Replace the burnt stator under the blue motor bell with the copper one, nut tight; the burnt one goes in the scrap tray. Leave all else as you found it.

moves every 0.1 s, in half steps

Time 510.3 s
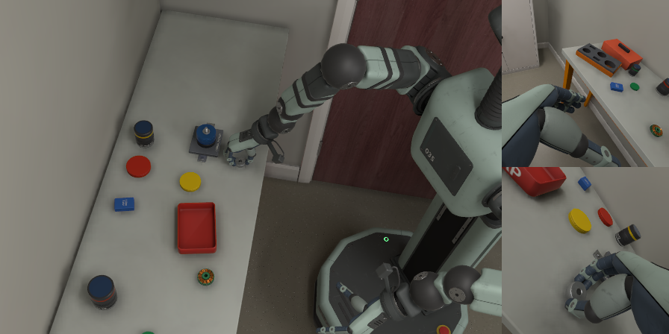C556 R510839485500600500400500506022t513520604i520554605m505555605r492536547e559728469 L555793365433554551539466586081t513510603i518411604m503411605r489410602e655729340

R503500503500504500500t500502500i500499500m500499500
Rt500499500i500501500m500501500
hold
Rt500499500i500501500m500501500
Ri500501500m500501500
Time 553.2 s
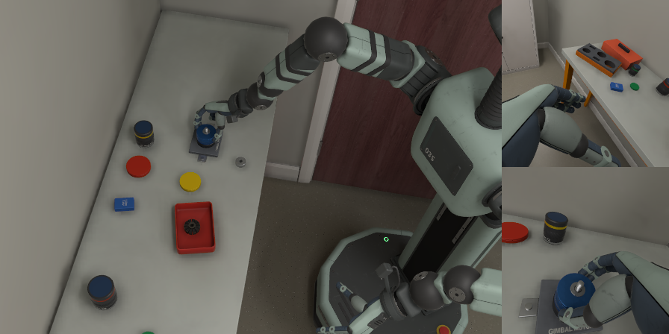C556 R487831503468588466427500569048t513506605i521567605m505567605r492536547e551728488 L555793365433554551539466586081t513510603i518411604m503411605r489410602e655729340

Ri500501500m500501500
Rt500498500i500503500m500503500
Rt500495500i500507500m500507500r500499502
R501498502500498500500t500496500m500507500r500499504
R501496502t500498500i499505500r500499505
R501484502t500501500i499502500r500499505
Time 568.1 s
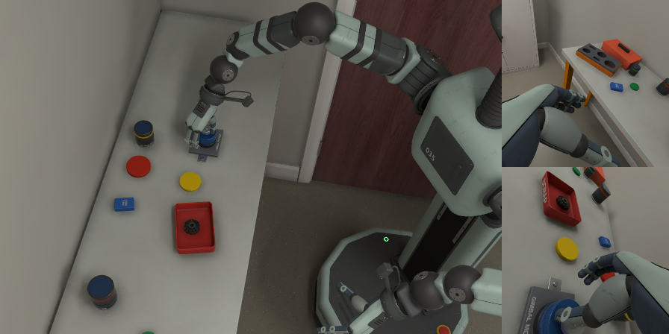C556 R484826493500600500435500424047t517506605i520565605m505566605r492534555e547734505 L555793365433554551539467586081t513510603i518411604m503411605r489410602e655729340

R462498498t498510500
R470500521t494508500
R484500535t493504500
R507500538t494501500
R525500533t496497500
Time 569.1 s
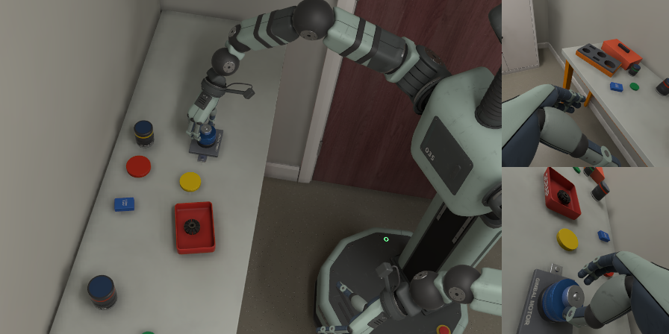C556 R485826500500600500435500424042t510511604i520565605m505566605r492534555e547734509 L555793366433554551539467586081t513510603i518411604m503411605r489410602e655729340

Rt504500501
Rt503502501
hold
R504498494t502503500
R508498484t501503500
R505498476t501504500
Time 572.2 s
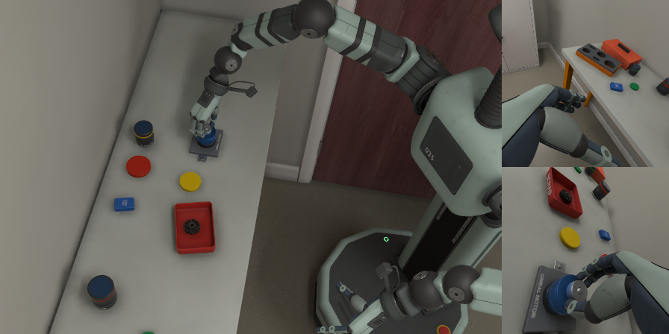C556 R487826502500600500435500424028t513519604i520559605m505560605r492534555e547733509 L555793366433554551539467586081t513510603i518411604m503411605r489410602e655729340

Rt500503500i500496500m500496500
Rt500503500i500496500m500496500
R502498499500512500500t500501500i500496500m500496500
R502500499500532500500t500499500i499500500m501500500
R503500501500546500500t501509498i499496499m500497499
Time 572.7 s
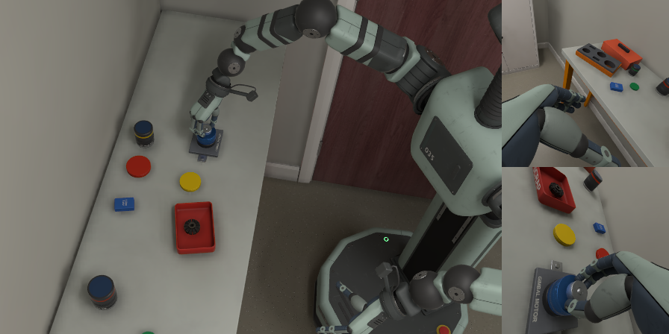C556 R487826502500600500424500435024t513519604i520556605m505556605r492534555e548731507 L555793366433554551539467586081t513510603i518411604m503411605r489410602e655729340

R503500501500550500500t502520494i499492497m500493497r500500498
R503500501500550500500t503526491i499488496m499489495
R503500501502548499500t503524492r500500497
R502500499502548499500i498488497m500489496
R502500499501550502500i497488496r500500498
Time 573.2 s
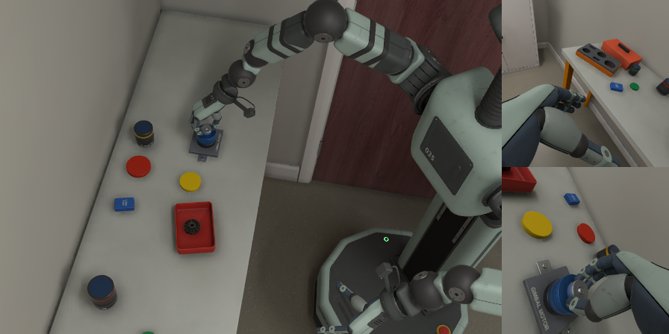C556 R487827502500600500403500477020t513523604i521554605m505555604r492534552e552725498 L555793366433554551539467586081t513510603i518411604m503411605r489410602e655729340

R503500501501550502500r500500498
R503502501500548500500
R503502501500548500500t503524491r500500498
R503500501502550499500
R503500501501550497500r500501498
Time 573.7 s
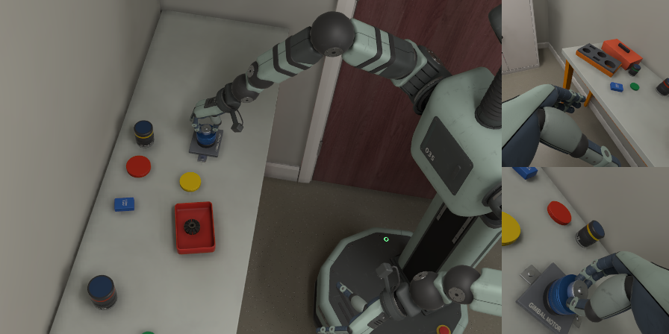C556 R487827502500600500403500524020t513523604i520555605m505555605r492534549e554724487 L555794365433554551539467586081t513510603i518411604m503411605r489410602e655729340

R501502502500550500500
R501502502500550500500
R501502502500550500500
R501502502500550500500r500501499
R501500502500550500500
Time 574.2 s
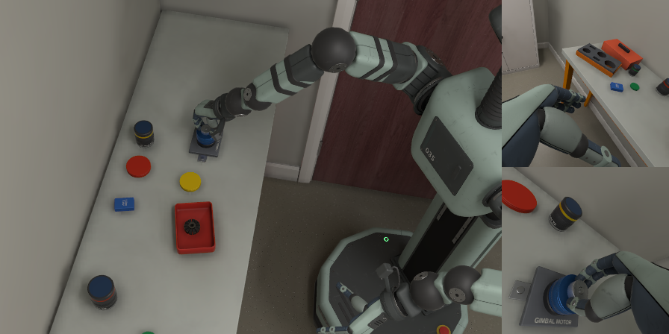C556 R487827502500600500422500563020t512523604i520555605m505555605r492535548e555727479 L555793365433554551539466586081t513510603i518411604m503411605r489410602e655729340

R501502502500550500500
R501502502500548500500
R501500502500548500500
R501500502500550500500
R501502502500540500500
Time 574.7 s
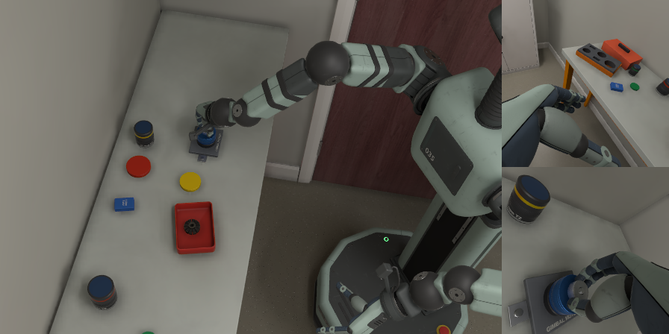C556 R487827502500600500463500593020t510523604i520555605m505556605r492536547e552733476 L555794365433554551539466586081t513510603i518411604m503411605r489410602e655729340

Rt506523492m499488495
R503500503
R503500503500500500500
hold
Rt503512497i499494499m500494498
R503500501500502500500t499500500i500500501m501500500
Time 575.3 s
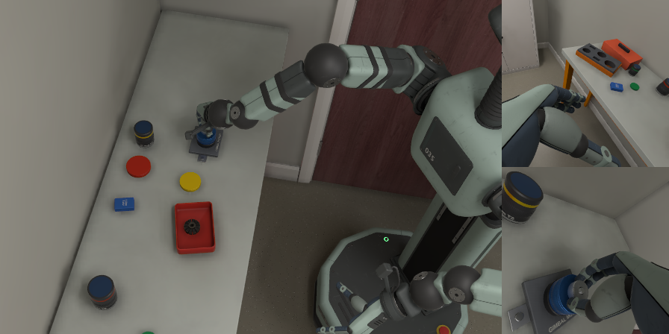C556 R487827502500600500467500594020t511523604i520555605m505555605r492536547e552735475 L555794365433554551539466586081t513510603i518411604m503411605r489410602e655729340

Ri500501500m500501500
Rt500499500
Ri500501499m500501500
Rt500499500m500501500
Rt501495500i499505500m500505500
Rt501491500i499509500m500509500r500499504
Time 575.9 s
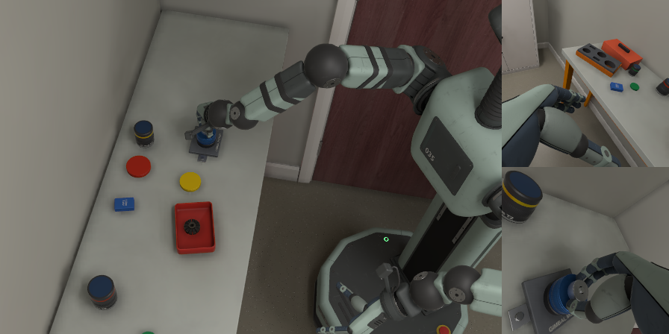C556 R487827502500600500468500595028t511520604i520559605m505560605r492536547e552735475 L555793365433554551539466586081t513510603i518411604m503411605r489410602e655729340

Rt502490500i499509500m500507500
Rt502492500i500505500m500505500r500499505
Rt501498500r500499504
R501498502500498500500t500502500i501499500r500499504
R501498502500484500500m501502500
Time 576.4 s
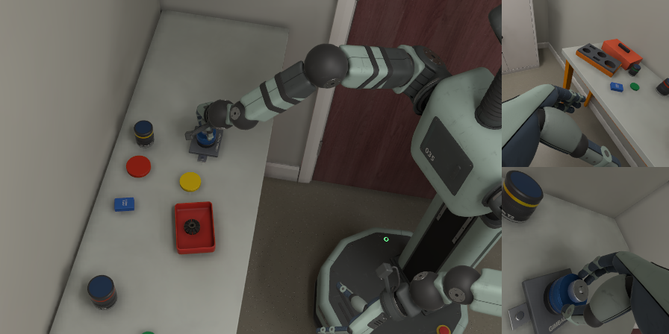C556 R487827501500600500467500594041t513512604i520566605m505566605r492534554e552735475 L555793365433554551539466586081t513510603i518411604m503411605r489410602e655729340

R502498504498462501500m501501500
R502498504498438501500m500499500
R502498504499418498500
R503498501499408498500
R503498501498404501500m500499500
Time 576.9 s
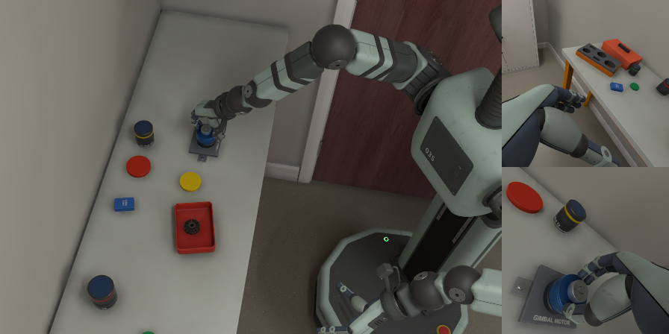C556 R487826502501600500413501549039t513514604i520565605m505565605r492534555e555726480 L555793365433554552539466586081t513510603i518411604m503411605r489410602e655729340

R501500502498412501500
R499500503498428501500
R501498502498452501500
R502498499500478500500
R502498499
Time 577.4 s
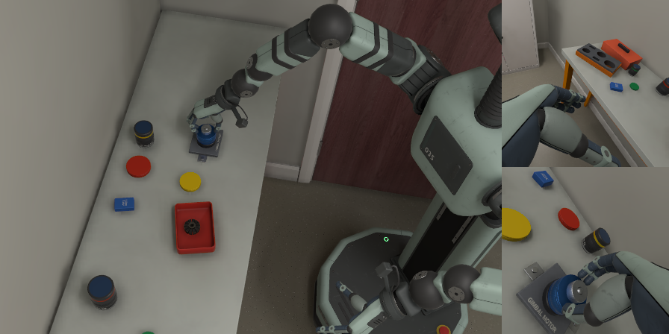C556 R487827502500600500400500504039t513514604i520565605m505565605r492534555e554723492 L555793366433554551539467586081t513510603i518411604m503411605r489410602e655729340

hold
hold
Rt500503500i500497500m500497500
R501496502t500504500i500495500m500495500
Rt500504500
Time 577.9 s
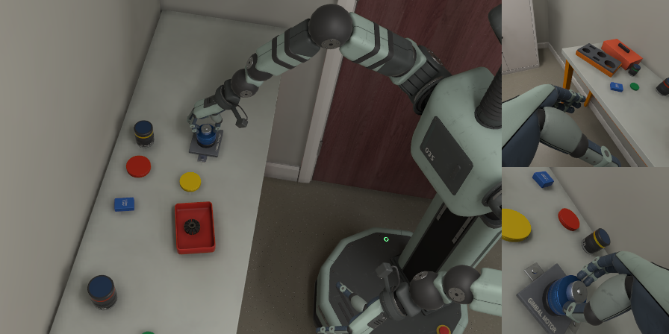C556 R487826502500600500400500504033t513516604i520562605m505562605r492534555e554723492 L555793366433554551539467586081t513510603i518411604m503411605r489410602e655729340

Rt500504500i500496500m500495500
Rt500503500i500496500m500495500
Rt500503500i500496500
R503498501t500503500i500496500m500495500
Rt500504500i500496500m500495500
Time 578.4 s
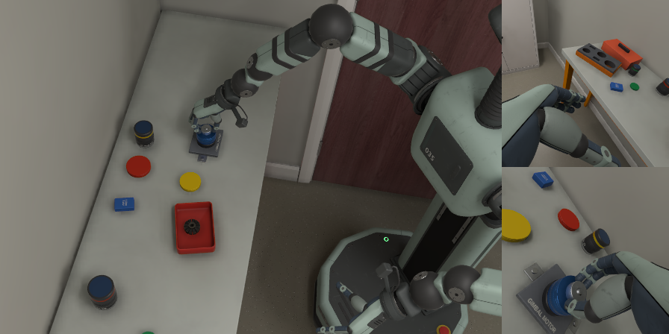C556 R487826502500600500400500504024t513520604i520556605m505556605r492534555e554723492 L555793366433554551539467586081t513510603i518411604m503411605r489410602e655729340

R503500501500512500500t500499500i500496500m500501500
R503500501500532500500i500498500m500501500
R503502501500546500500t501510498i499497499m500495498r500500499
R503502501500552500500t501518496i498493498m500490497r500500497
R503500503500552500500t501512498i499496499m500493498
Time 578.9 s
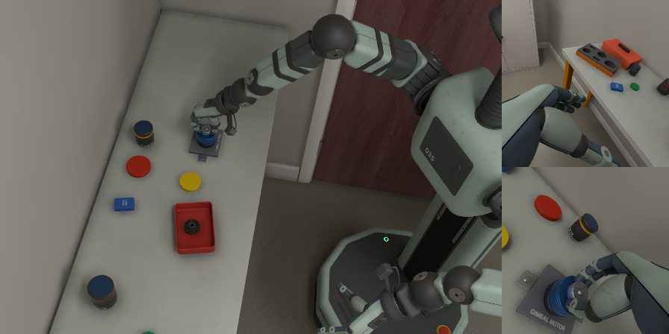C556 R487826501500600499408500539021t511522604i520554605m506556606r492534553e554724485 L555794365433554551539466586081t513510603i518411604m503411605r489410602e655729340

R503500503502552499500t502513497i499494498m499492497
R504500505502552499500t504515496i499493498m499489496r500500498
R504502505501552502500t505518494i498492497m499488495r500500498
R504502505500552500500t506520493i498491497m499487494r500500498
R504500505500552500500t507522492i498490497m499486494r500500498
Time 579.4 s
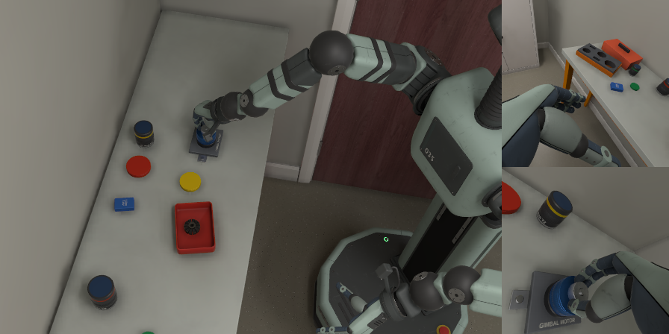C556 R486826501500600500437500578020t509522604i520553605m505556605r492534550e554728478 L555794365433554551539466586081t513510603i518411604m503411605r489410602e655729340

R504500505502546499500t507523492m499485494r500500498
R506500504502532499500t508523492r500501498
R506502504499522498500t509523492
R506502504499518498500
R506502504500518500500t511523492r500501499
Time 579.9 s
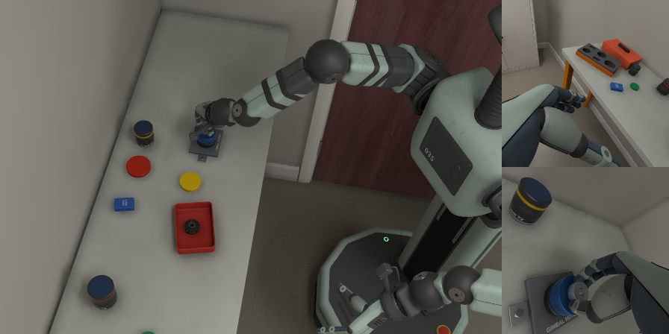C556 R486826501499600500459499591019t508523604i521552605m505556606r492535548e552733476 L555794365433554551539466586081t513510603i518411604m503411605r489410602e655729340

R506502504500518500500
R506502504499514498500
R503498501500500500500
Rt512523492i497490496m499484493r500501499
hold
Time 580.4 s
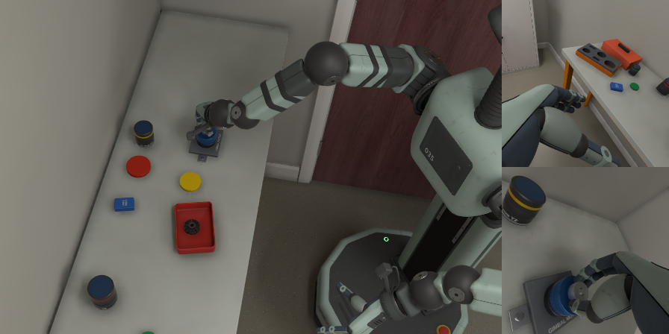C556 R486826501499600501464499593019t509523604i521552605m505556606r492536547e552734476 L555793366433554551539467586081t513510603i518411604m503411605r489410602e655729340

hold
Rt513523491
Rt512521493i498491497m499486494
Rt506510498i499496499m500493498
R503498503500502500500t499500500i499500500m501500500
Rt499499500i500501500m500501500
hold
Rt501500500i500501500m499500500
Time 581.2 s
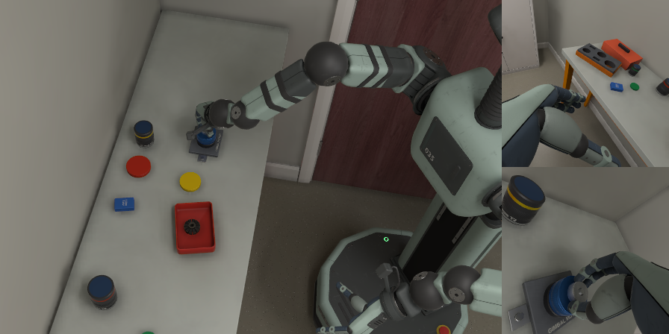C556 R486826502499600501464499593023t508521604i521555605m505558606r492536547e552734476 L555793365433554551539466586081t513510603i518411604m503411605r489410602e655729340

Rt501498500i500502500m500502500
Rt501494500i499506500m500506500r500499501
Rt503492500i499510500m500507499r500499504
Rt503495500m500505499r500499505
R501498502i500505500r500500505
R501488502500498500500t502500500i500501500r500499504
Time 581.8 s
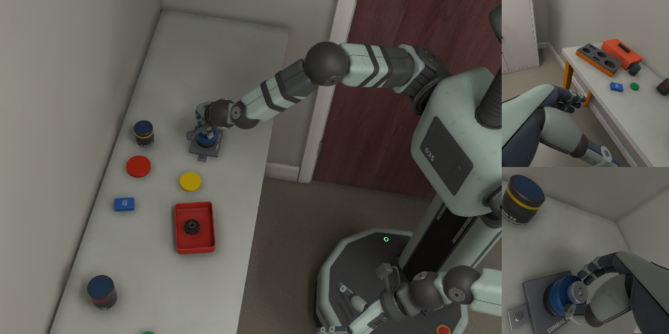C556 R487826502499600501464499593038t511514604i520565605m505565605r492535551e552734476 L555793365433554551539466586081t513510603i518411604m503411605r489410602e655729340

R501472502r500499504
R504460500501496502500t501497500i500503500m500503500
R509454501504492505500t500499500i500501500m500501500
R515456500512486508500t500496500i500504500m500504500
R522462500517478510500t500495500i500504500m500504500
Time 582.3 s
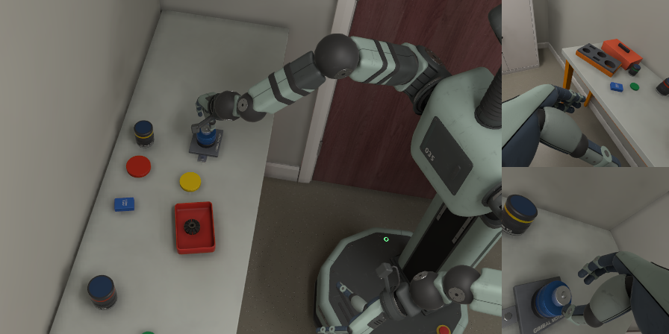C556 R487817502496600503460496591041t512513604i520566605m505567605r492534555e557727474 L555793366433554551539467586081t513510603i518411604m503411605r489410602e655729340

R525466498518474512500
R525468498519474514500t500500501i499500500m500500501
R526470500521474513500t500498500i500502500m500502500
R527470502521472513500t500496500i500504500m500504500e531482481
R526470500519474514500e523480497
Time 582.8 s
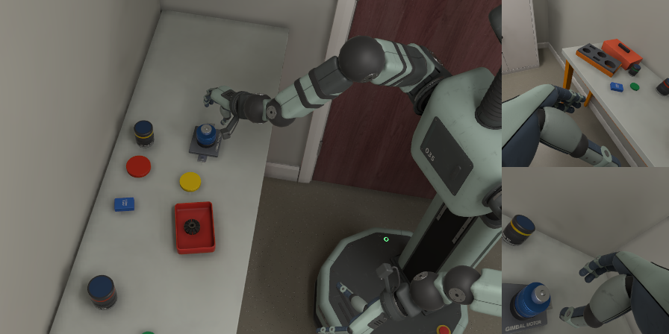C556 R494807501480596521439471574051t512508604i520571605m505571605r492534555e567720467 L555794365433554552539466586081t513510603i518411604m503411605r489410602e655729340

R524472501518476512500e515482505
R518480501515482509500e509488505
R512486502509488507500e504494505
R505492502
R503498503500498500500
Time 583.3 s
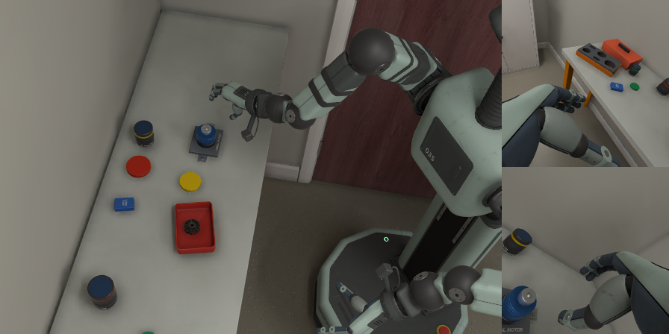C556 R498802501469591528432458560056t512505604i520573605m505574605r492534555e571716468 L555794365433554552539466586081t513510603i518411604m503411605r489410602e655729340

hold
R501500502500500500500
hold
hold
hold
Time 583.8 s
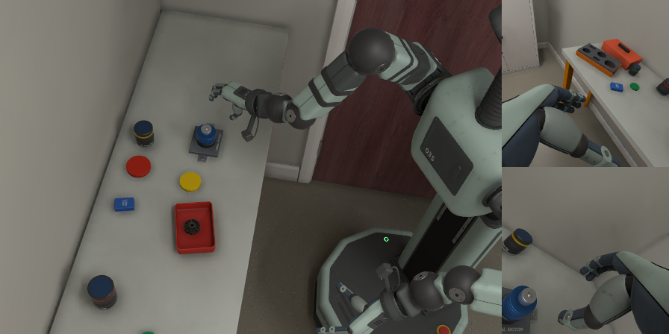C556 R498802501469591528432458560056t512505604i520573605m505574605r492534555e571716468 L555793365433554551539466586081t513510603i518411604m503411605r489410602e655729340

hold
hold
hold
hold
hold
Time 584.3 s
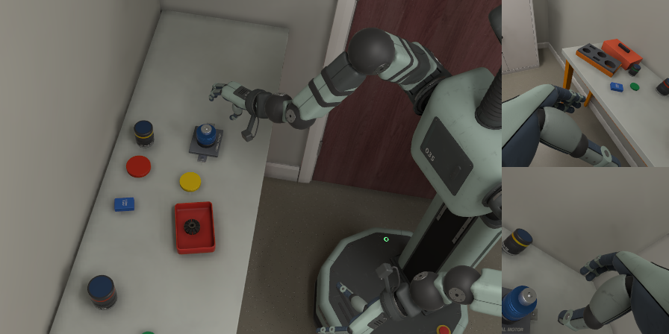C556 R498802501469591528432458560056t512505604i520573605m505574605r492534555e571716468 L555793365433554551539466586081t513510603i518411604m503411605r489410602e655729340

done
